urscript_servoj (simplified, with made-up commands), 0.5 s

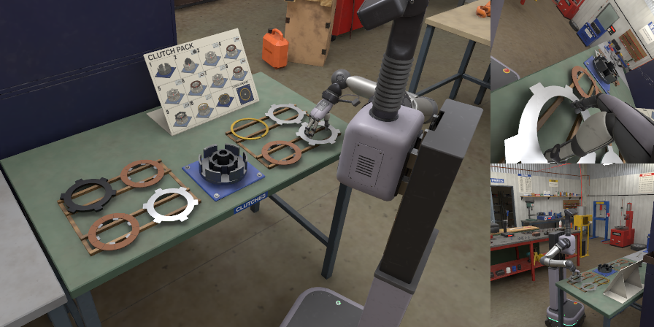R joints 144 120 37 113 -80 -82 -67, 328 -325 31, 0 -1 -100, 33 94 -1, 76, tips 14 -3 105, 19 86 105, 5 85 106, -8 34 56. Torso joints 778. Base. Camera -144 945 928, 41 -67 -62, -84 -54 2
servoj([2.5047, 2.0867, 0.6508, 1.9798, -1.3918, -1.4250, -1.1696])
rq_move(15)
set_thumb([0.014, -0.003, 0.105])
set_index([0.019, 0.086, 0.105])
set_middle([0.005, 0.085, 0.106])
set_ring([-0.008, 0.034, 0.056])
set_torso([0.778])
set_base([0.000, 0.000, 0.0000])

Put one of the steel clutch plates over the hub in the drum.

servoj([2.5996, 1.9361, 0.6712, 2.1266, -1.3319, -1.3815, -0.8269])
rq_move(0)
set_thumb([0.015, -0.028, 0.094])
set_index([0.020, 0.096, 0.101])
set_middle([0.005, 0.106, 0.100])
